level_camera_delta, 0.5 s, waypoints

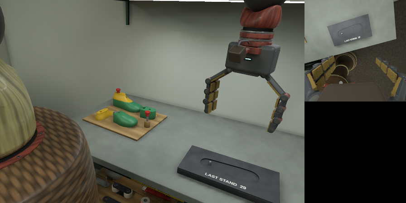R 213 231 457, 0 100 0, 75 0 -66, 132. Camera 495, 1 38 92, 100 -4 0

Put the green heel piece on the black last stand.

R500519500
